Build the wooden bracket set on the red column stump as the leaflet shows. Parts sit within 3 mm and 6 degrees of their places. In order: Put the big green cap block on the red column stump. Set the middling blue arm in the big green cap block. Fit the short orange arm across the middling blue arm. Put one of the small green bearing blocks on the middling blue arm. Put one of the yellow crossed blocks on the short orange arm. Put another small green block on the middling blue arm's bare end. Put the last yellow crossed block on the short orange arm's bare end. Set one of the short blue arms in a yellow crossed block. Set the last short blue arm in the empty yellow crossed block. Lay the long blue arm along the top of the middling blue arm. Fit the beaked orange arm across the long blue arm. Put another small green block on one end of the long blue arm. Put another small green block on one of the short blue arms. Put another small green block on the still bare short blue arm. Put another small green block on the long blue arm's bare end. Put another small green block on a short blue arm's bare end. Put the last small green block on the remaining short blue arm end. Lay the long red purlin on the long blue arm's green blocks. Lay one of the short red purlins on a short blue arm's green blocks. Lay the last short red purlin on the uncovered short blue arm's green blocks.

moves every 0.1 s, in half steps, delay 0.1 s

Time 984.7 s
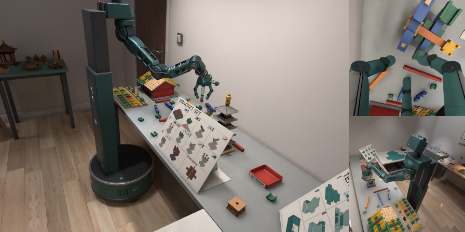C527 R553637586501600501406501467050t500466653i529517652m471517652e483604610

R400508584501504503500
R395514576501504503500
R390524564501504503500
R387534554501504503500
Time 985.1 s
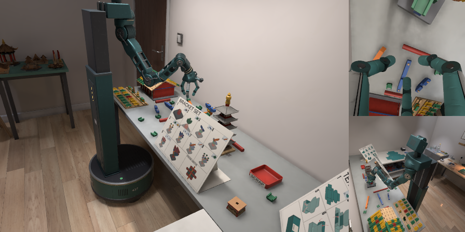C527 R532638603501600500405501469050t500466653i529517652m471517652e469622621

R385544541501504503500
R384552531501504503500
R384558522
R385560516501504503500
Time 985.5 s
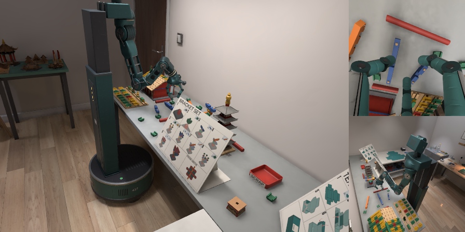C527 R507647613501600500404501472050t500466653i529517652m471517652e447634632

R392558513
R405554511499502502500
R434548507
R466542504
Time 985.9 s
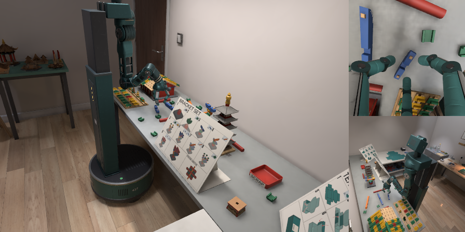C527 R482661616500600500403500475050t500466653i529517652m471517652e423638645

R488528500
hold
R501500498500502500500
hold
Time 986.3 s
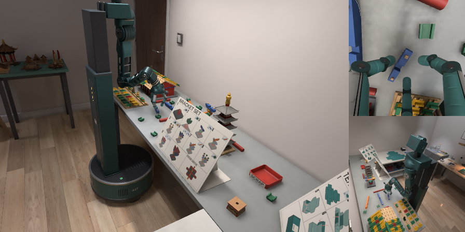C527 R479666616500600500403500474050t500466653i529517652m471517652e417637650

R499502502
R500514500
R500526500
R500532500
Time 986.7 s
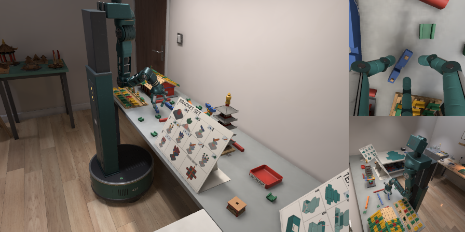C527 R480668616500600500403500475050t500466653i529517652m471517652e417637651

R500534500
R500532500
R500526500
R500516500
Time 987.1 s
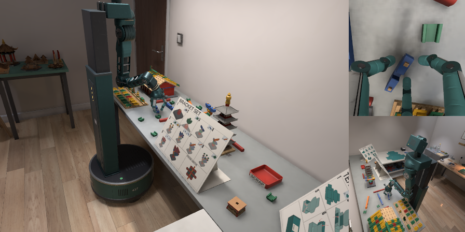C527 R480674616500600500403500475050t500466653i529517652m471517652e415637653

hold
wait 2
Rt500506500i495497500m504498500
Rt500511500i491495500m509495500
Rt500512500i490494500m509495500
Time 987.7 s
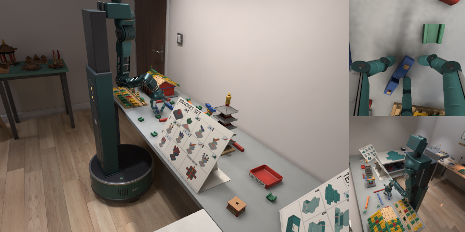C527 R480676616500600500403500475049t500467653i528516652m472516652e414637653

Rt500511500i490494500m510494500
Rt500505500i496497500m504498500
Rt500501500m504498500
Rt500503499i497498499m502499499
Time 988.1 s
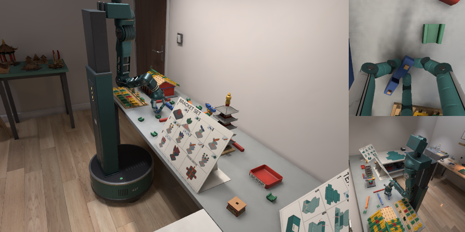C527 R480676616500600500403500475026t500479653i519511653m481511653e414637653

Rt500507497i493496497m506497497
Rt500508497i492495496m506496497
Rt500508497
Ri495497498
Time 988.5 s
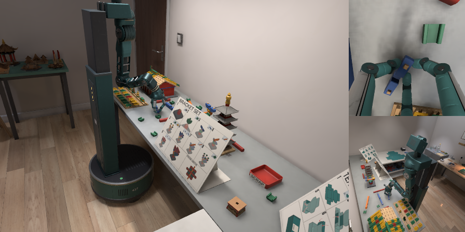C527 R480676616500600500403500475024t500479653i517510652m483510652e414637653

Ri496497499m504497499
Ri497497499m503497499
R500488500
R500466500i497497498m503497498
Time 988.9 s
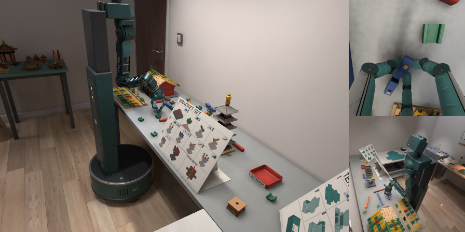C527 R480676616500600500403500475022t500479653i516509652m484509652e414637653

R508446493i497497498m503497498
R521430480500498500500i497496498m503496498
R541430459i497496498m503496498
R565444438503498499500i497496499m502496499
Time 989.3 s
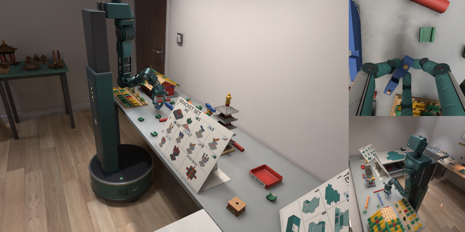C527 R482665614500600499403500475022t500479653i516509652m484509651e420637648

R580456423503496499500i497496499m502496499
R584460416501496498500i498496499m502496499
R584460416499496497500i498496498m502496498
R584460416499496497500i498496498m502496499
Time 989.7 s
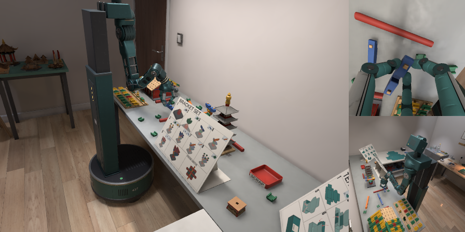C527 R498654599501600501404501472022t500479653i516509652m484510652e440635630

R586462417500496496500i498496498m502496498
R586462417i498496499m502496499
R584462416499498497500i498496499m502495499
R584462416499496497500i498496499m501495499
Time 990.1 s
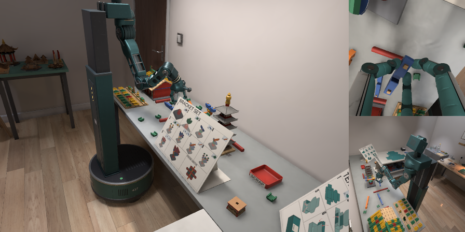C527 R516646580502600502405503470022t500479653i516509652m484509652e458624613

R582462420500496496500t500509496i498495498m501495498
R578464422500496496500i498495498m501495498
R567474434i499495498m501495498
R551486451497498496500i499495499m501495499
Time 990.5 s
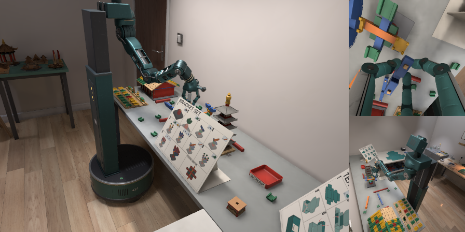C527 R532639565504600503406504467022t500479653i516509652m484510652e472606598

R534504469i499495499m501495499
R516522484i499495499m501495499
R506524494i498495499m502495499
R501512498i498495499m502495499
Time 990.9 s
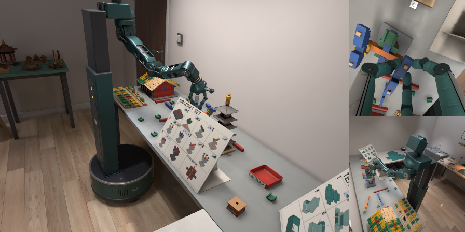C527 R542638555505600502406505466022t500479653i516509652m483510652e477596593

Ri498495499m501495499
Ri498495498m501495498
Ri498495498m501495498
R499502502i499495498m501495498
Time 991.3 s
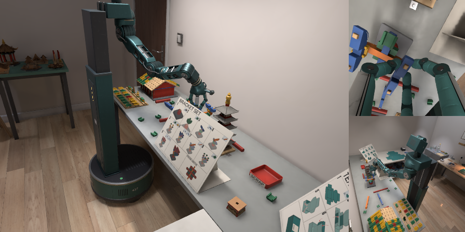C527 R542640554505600502406505466022t500479653i516509652m483510652e477596593

R500508500500500504500i499495499m501495499
R502510501499500506500i499495499m501495499
R502508501i499495499m501495499
R500508500499500502500i498495499m501495499
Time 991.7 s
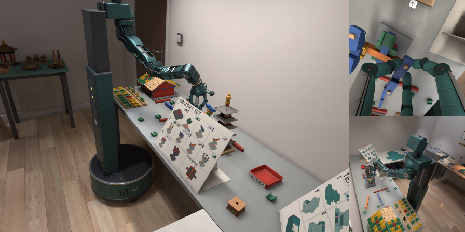C527 R542641554503600502406503466022t500479653i516509652m483510651e478595593

R500508500i498495499m501495499
R500508500i498495499m501495499
R499510502i499495499m501495499
R499512502i499495498m501495499
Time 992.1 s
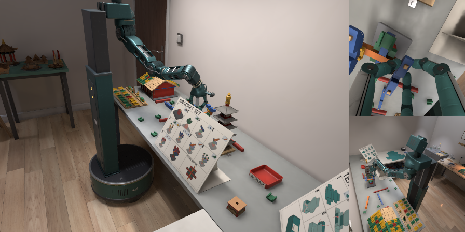C527 R543643554502600501406502466022t500479653i516509652m483510652e478595593

R500508500i498495498m501495499
Ri499495498m501495498
R500500500i499495499m501495499
Ri499495499m501495499
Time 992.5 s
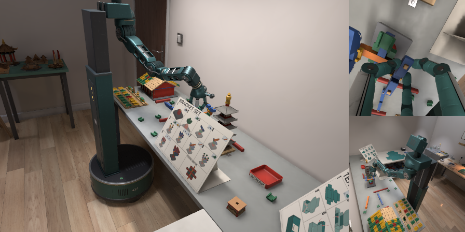C527 R542645554502600501406502466022t500479653i516509652m483510652e477596593

Ri498495498m501496499
Rt500504498i499498499m501498499
Rt500499500i500500499m500500499
Ri501501500m499501500
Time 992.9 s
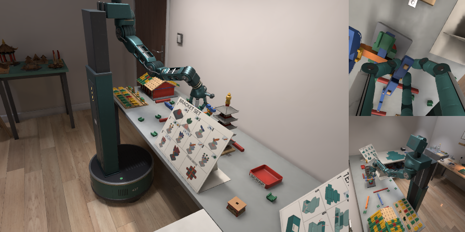C527 R542645554502600501406502466022t500479653i516509652m483510651e477596593

Rt500499500i502501500m498501500
Rt500499499i502501500m497501500
Rt500498499i503502500m497502500
Rt500491500i508505501m492505501
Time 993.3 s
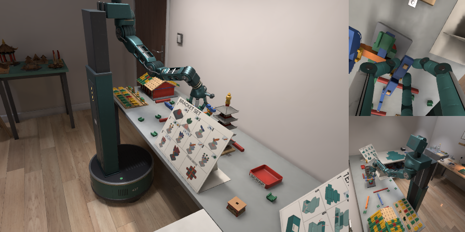C527 R542645554502600501406502466026t500477653i517510652m482510651e477596593

Rt500489500i511506501m489506501
Rt500492500m492505501
hold
hold
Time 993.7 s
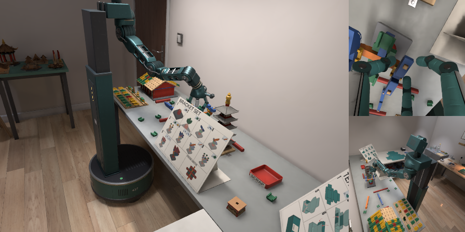C527 R542645554502600501406502466047t500467653i527515653m472516652e477596593

hold
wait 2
R500480500
R499460502
R496454507
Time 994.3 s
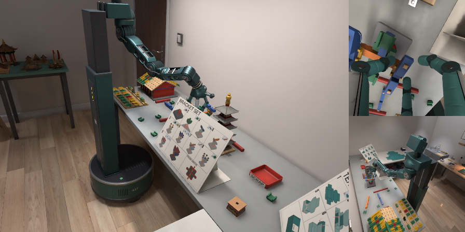C527 R542643554502600501406502466050t500466652i529517653m471517652e478595593

R492460514500498500500
R485470531
R476482551502496501500
R464502576501496503500
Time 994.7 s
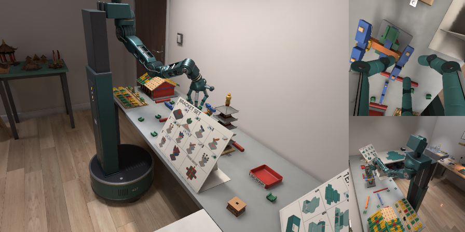C527 R541635557502600501406502465050t500466652i529517653m471517652e477597594

R456520595499494502500
R450530605499494502500
R448532608502494501500
R448532608502494501500
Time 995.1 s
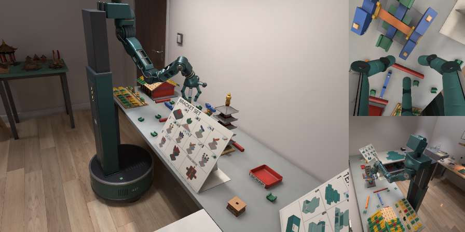C527 R532637577502600500408502462050t500466652i529517653m471517652e470613606

R445534609501492503500
R445534609501492503500
R448532608501494503500
R448532608501494503500
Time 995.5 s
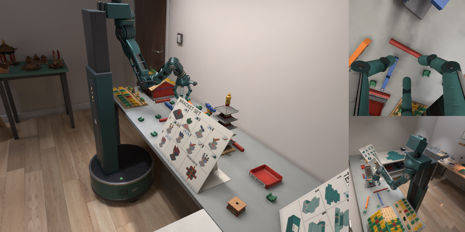C527 R520644601501600500410501457050t500466652i529517653m471517652e459627622

R448532608502494501500
R449530607502494501500
R450532605500494500500
R456546590500494500500
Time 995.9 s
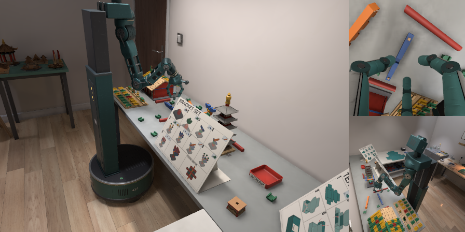C527 R508651625501600500412501453050t500466652i529517653m471517652e445635636

R465558570502494501500
R479558541
R492548514
R499528502
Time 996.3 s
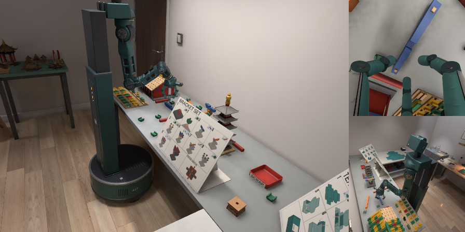C527 R501661640500600500414500449050t500466652i529517653m471517652e430637643

R503508499500500500500
hold
R500500500
hold
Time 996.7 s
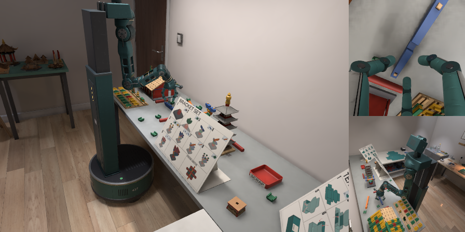C527 R501666640500600500414500449050t500466652i529517653m471517652e428638644

R500512500
R500526500
R500534500
R500534500
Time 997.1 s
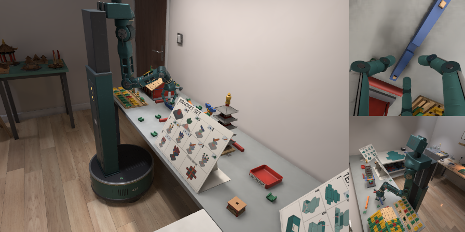C527 R501669641500600500414500449050t500466652i529517653m471517652e426638644

R500532500
R500528500
R500516500
hold
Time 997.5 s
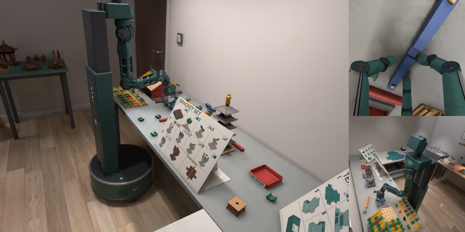C527 R501676641500600500414500449050t500466652i529517653m471517652e424638644

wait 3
Rt500506500i495497500m504497500
Rt500511500i490494500m509495500
Rt500512500i489494500m510494500
Rt500511500i490494500m510494500
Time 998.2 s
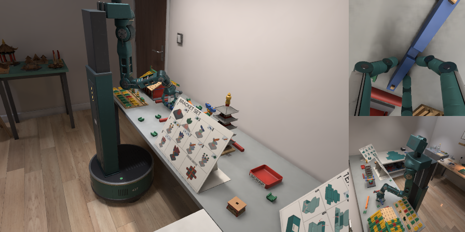C527 R501676641500600500414500449037t500474653i523513653m476514652e424638645

Rt500503499i495497498m504498499
Rt500506498i492496496m507496497
Rt500507496i491495495m508495495
Ri494496497m507496497
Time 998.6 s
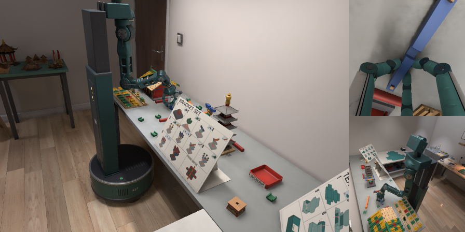C527 R501676641500600500414500449023t500478652i516509651m483510651e424638645

Rt500509496i495497498
Rm503497499
Rt500509497i496497499m503497499
Ri496496499m503497499
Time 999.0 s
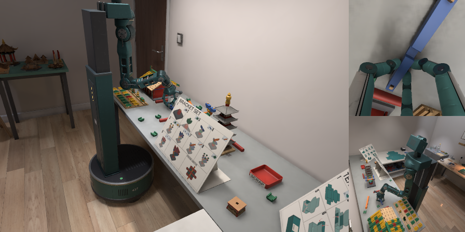C527 R501676641500600500414500449020t500478652i514508651m485509651e424638645

Ri497496498m503497498
R500490500i497496498m503496498
R501470498i497496498m502496498
R508456493i497495498m502496498
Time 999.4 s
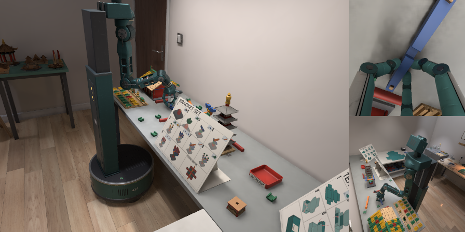C527 R501675641500600500414500449020t500478653i514508651m485508651e424638644

R521448487500502500500i497495498m502496499
R540442474500504500500i498495498m501496499
R562432459500504500500i498495498m501495499
R575426448500504500500i498495498m501495498
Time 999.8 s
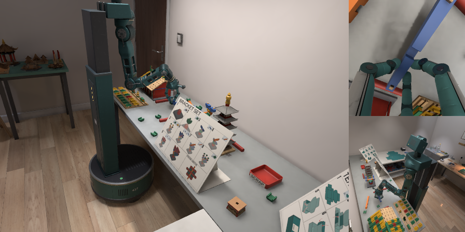C527 R507662636501600500413501451020t500478653i514508651m485509651e433637642

R582424443500506500500t500510496i498495498m501495499
R580426439501506498500i498495498m501495499
R579428432499506497500i499495498m501495499
R575434423499506497500i499494499m501495499
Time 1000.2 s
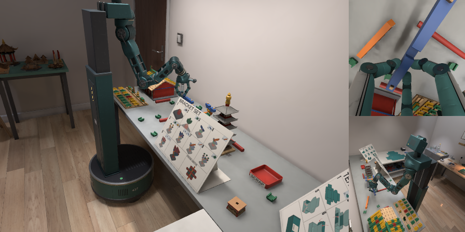C527 R525646623501600500411501454020t500478653i514508651m485509651e457631633

R571444411501506498500i499494499m500495499
R561460399501508498500i499494499m500495499
R553474390499508497500i499494498m500495499
R544486385497508496500i499494498m500495499
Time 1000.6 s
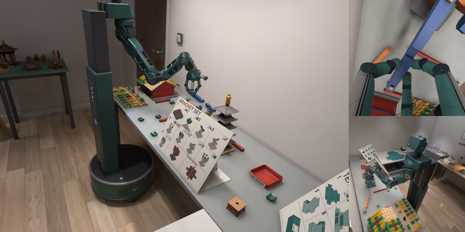C527 R540635603502600501409502459021t500478653i515508651m485509651e473618621

R535494384499506497500i499494498m500495499
R528502397499506497500i499494499m500495499
R522510420i499494499m500495499
R515520449499504497500i499494499m500495499
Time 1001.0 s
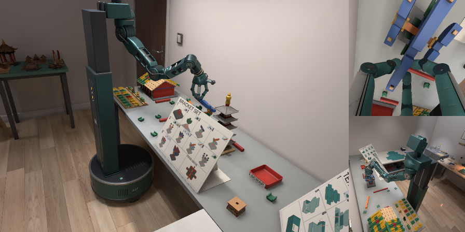C527 R547634581503600501407503463021t500478653i515508651m485509651e479606607

R508528477i499494498m500495499
R502526492i499494498m500495499
R500514500i499494498m500495499
R500504500498500499500i499494499m500495499
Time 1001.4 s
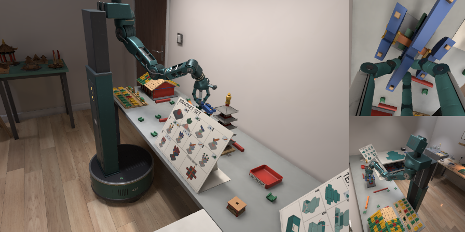C527 R549639574504600501406504465021t500478653i515508651m485509651e480603604

Ri499494499m500495499
R499500502i499494499m500495499
R499502502i499494498m500495499
R499506502i499494498m500495499
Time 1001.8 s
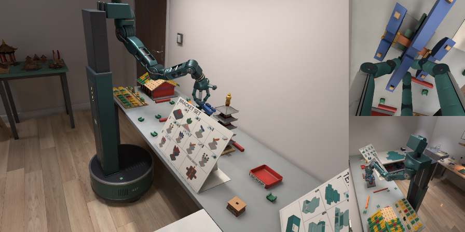C527 R549640574504600501406504465021t500478653i515508652m485509651e479604604

R499510502498500499500i499494498m500495499
R499512502i499494499m500495499
R500508500i499494499m500495499
R500506500i499494499m500495499
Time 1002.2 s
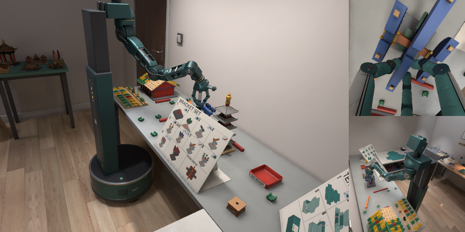C527 R549642574504600500406504465021t500478653i515508652m485509651e479605605

R500506500i499494498m500495499
R500510500i499494498m500495499
R500510500i499494498m500495499
R500510500i499494498m500495499
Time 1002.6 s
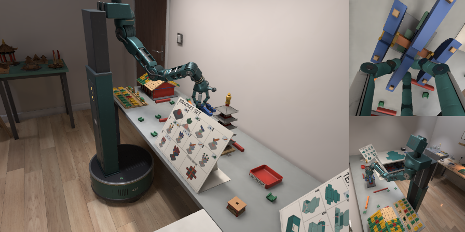C527 R549644574504600500406504465021t500478653i515508651m485509651e478606605

Ri499494498m500495499
Ri499494499m500495499
Ri499494499m500495499
Ri499494499m500495499
Rt500507497i499496499m500496499
Rt500502499i500499500m500499500
Rt500499500i501500500m499500500
Rt500499500i502501500m499501500
Rt500499500i502501500m498501500
Rt500498500i503502500m497502500
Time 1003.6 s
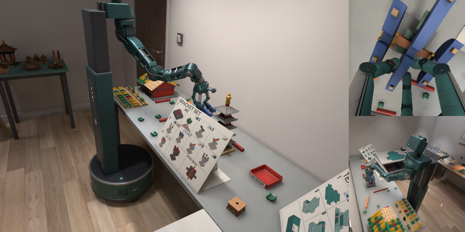C527 R549645574504600500406504465023t500476653i516509652m484509651e478606605

Rt500494499i508504500m493504500
Rt500489499i512507500m488507501
Rt500492500i511506501
Rm493504501
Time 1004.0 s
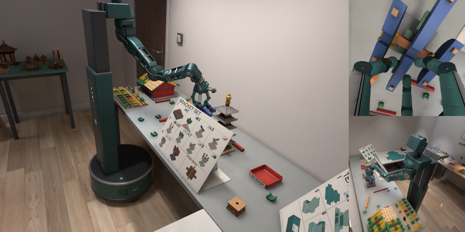C527 R549645574504600500406504465042t500468652i524514652m476514651e478606605

hold
hold
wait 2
R499484502
R498470503
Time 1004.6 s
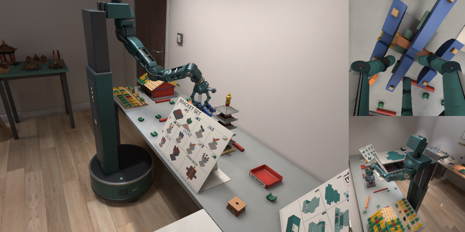C527 R549645574504600500406504465050t500466653i529517652m471517652e478606605

R494466510500496500500
R489472519500492500500
R480482535499488502500
R474492550499484502500
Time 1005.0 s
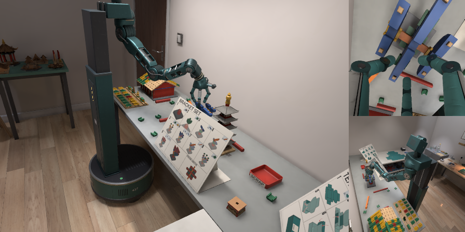C527 R548639576505600500407504463050t500466653i529517652m471517652e479606606

R464498572499478502500
R455502592501470503500
R453506604501466503500
R458512612501466503500
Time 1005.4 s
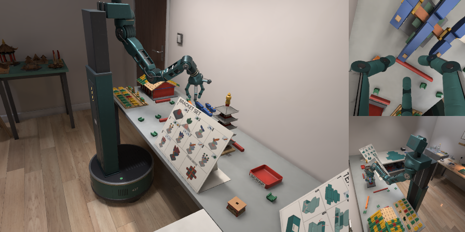C527 R541637589504600499413503450050t500466653i529517652m471517652e475614613

R470524614500466504500
R484536615500466504500
R499546612501466503500
R508552608501468503500
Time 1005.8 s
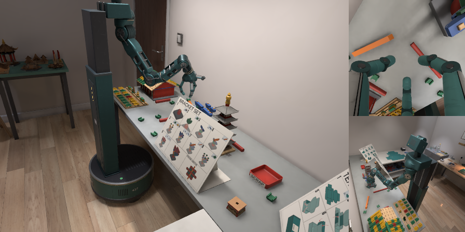C527 R533642616502600499431501427050t500466653i529517652m471517652e470622625

R517558604501470503500
R524560601502470501500
R524558592502472501500
R521554581502476501500
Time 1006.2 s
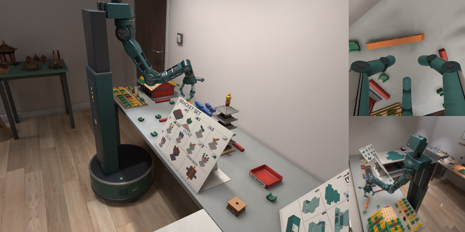C527 R536653636500600499448500415050t500466653i529517652m471517652e469625636

R513546553500484500500
R506538526501492498500
R502524508
hold
